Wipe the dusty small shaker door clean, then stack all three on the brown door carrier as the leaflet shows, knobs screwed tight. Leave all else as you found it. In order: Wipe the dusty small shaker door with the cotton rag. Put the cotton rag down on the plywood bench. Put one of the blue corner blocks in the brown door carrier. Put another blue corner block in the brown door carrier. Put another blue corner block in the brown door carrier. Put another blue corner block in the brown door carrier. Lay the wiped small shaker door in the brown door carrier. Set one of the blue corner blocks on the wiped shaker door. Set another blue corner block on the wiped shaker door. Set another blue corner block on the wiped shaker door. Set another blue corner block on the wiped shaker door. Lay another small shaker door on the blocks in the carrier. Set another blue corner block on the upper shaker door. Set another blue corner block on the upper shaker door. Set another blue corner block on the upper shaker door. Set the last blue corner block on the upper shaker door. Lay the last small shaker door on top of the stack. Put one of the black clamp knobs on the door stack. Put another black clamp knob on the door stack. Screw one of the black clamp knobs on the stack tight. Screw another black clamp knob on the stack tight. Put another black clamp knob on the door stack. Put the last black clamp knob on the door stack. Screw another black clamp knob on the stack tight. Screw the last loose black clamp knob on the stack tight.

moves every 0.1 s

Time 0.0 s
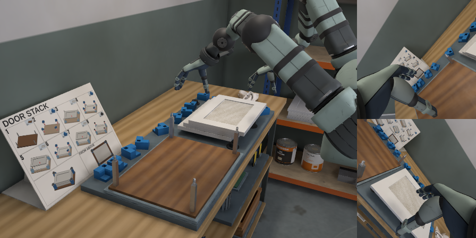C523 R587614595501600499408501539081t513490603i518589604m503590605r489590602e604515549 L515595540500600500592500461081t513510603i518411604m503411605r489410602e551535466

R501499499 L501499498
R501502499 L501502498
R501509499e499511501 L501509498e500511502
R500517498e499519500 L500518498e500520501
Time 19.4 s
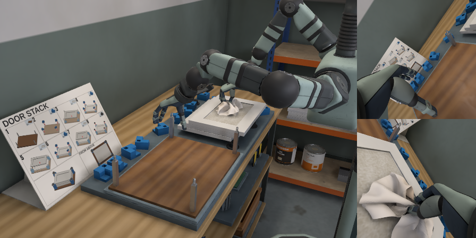C523 R559647636500600500402500519001t513529605i518542605m504543606r489538602e611535621 L498620523500600500584500446081t513510603i518411604m503411605r489410602e566566461

R501503500
R501500500
hold
hold
R502500503
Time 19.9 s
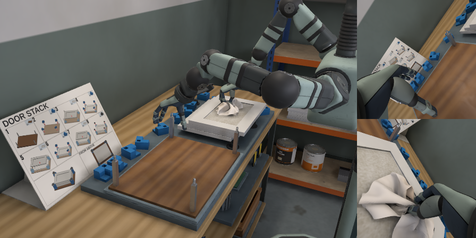C523 R558647636500600500402500519001t513529605i518542605m504543606r489538602e610535622 L498620523500600500584500446081t513510603i518411604m503411605r489410602e566566461

R507501516
R515501529
R526501526
R536502513
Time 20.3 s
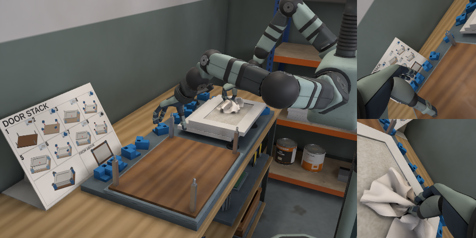C523 R564648645500600500402500519001t513529605i518542605m504543606r489538602e613535630 L498620523500600500584500446081t513510603i518411604m503411605r489410602e566566461

R542502495
R542502480
R524502467
R503502458
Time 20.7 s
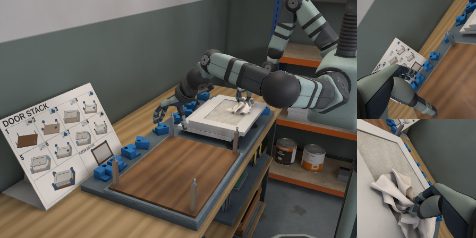C523 R578648638499600500402499519001t513529605i518542605m504543606r489538602e617532629 L499619523500600500584500446081t513510603i518411604m503411605r489410602e566567461

R488502454
R480502452
R484502464e489504462
R493502481e496503490
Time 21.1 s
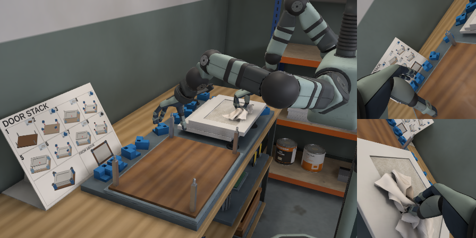C523 R572648621500600501402500519001t513529605i518542605m504543606r489538602e612532609 L498620522500600501584500446081t513510603i518411604m503411605r489410602e565566461

R493502483e497502496
R494502486e498502501
R492502481
R486502470499500500500e495505487
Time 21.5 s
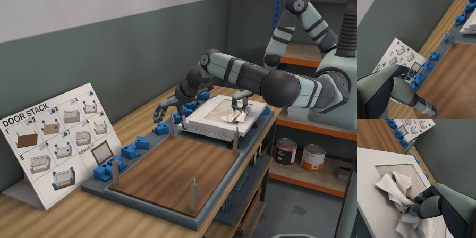C523 R569648615500600500402500519001t513529605i518542605m504543606r489538602e612532608 L498620523500600500584500446081t513510603i518411604m503411605r489410602e565566461

R488502473e495505496
R492502480e495505502
R493502484
R496502489
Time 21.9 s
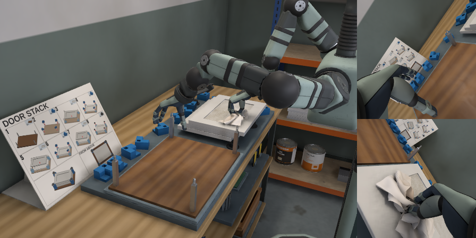C523 R565648606500600500402500519001t513529605i518542605m504543606r489538602e611533606 L498620522500600501584500446081t513510603i518411604m503411605r489410602e565566461

hold
hold
hold
hold
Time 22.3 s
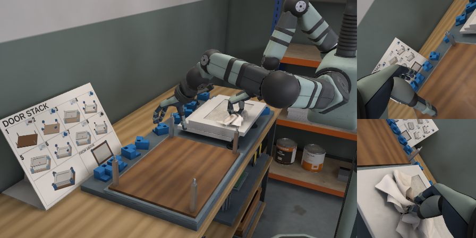C523 R564648604500600500402500519001t513529605i518542605m504543606r489538602e611533605 L498620523500600500584500446081t513510603i518411604m503411605r489410602e565566461

Re498503503
Re496504519
Re495508534
Re495512540
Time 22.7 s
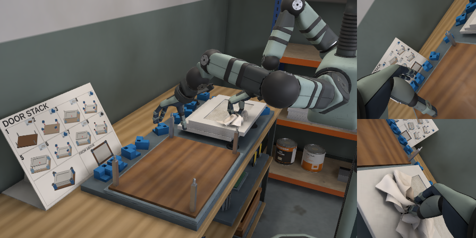C523 R564648604500600500402500519001t513529605i518542605m504543606r489538602e610534613 L498619522500600501584500446081t513510603i518411604m503411605r489410602e565566461

R502502499e496515539
R502502499500501500500e495518538
Re495521537
Re496518527
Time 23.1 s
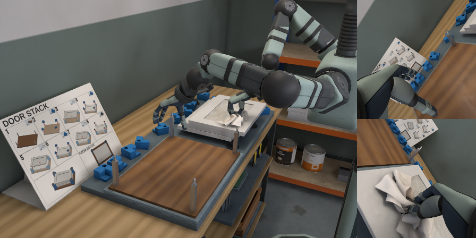C523 R564648604500600500402500519001t513529605i518542605m504543606r489538602e608540629 L498619523500600500584500446081t513510603i518411604m503411605r489410602e565566461

hold
hold
hold
R499502494
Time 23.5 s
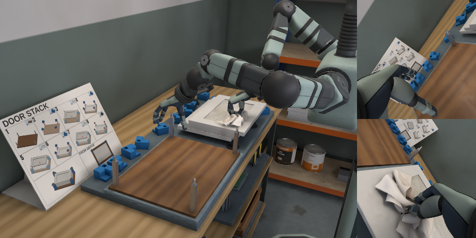C523 R564648604500600500402500519001t513529605i518542605m504543606r489538602e608542632 L498620522500600500584500446081t513510603i518411604m503411605r489410602e566566461

R491502480
R484502475
R480501493
R485501516
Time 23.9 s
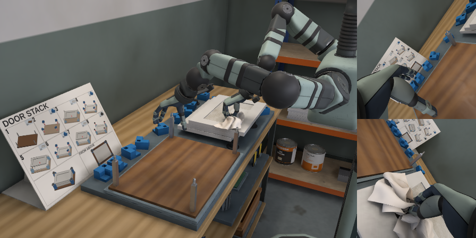C523 R557648599500600501402500519001t513529605i518542605m504543606r489538602e605544626 L498620522500600501584500446081t513510603i518411604m503411605r489410602e565566461

R503502537
R519501546
R527501548500499500500
R527502547
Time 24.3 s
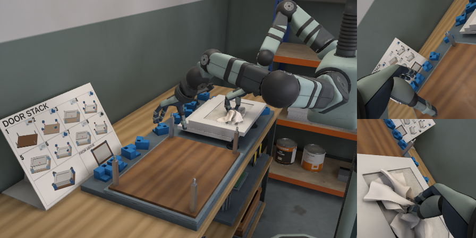C523 R562648615500600500402500519001t513529605i518542605m504543606r489538602e613543642 L498619523500600500584500446081t513510603i518411604m503411605r489410602e565566461

R527501547
R526501547
R526502547
R517502541
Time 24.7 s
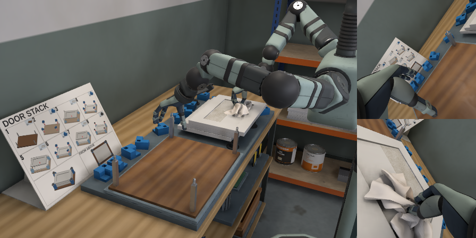C523 R572648635500600500402500518001t513529605i518542605m504543606r489538602e630545660 L498620522500600501584500446081t513510603i518411604m503411605r489410602e566566461

R495502524
R476501502
R471501476
R473502458
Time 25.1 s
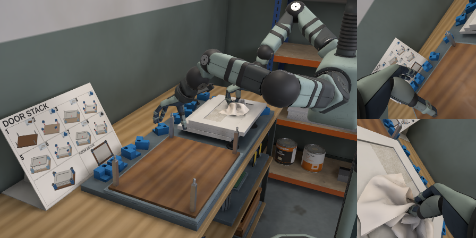C523 R565648637500600500402500518001t513529605i518542605m504543606r489538602e627545658 L498620523500600500584500446081t513510603i518411604m503411605r489410602e565566461

R475501451
R477501451
R477502451
R476501452
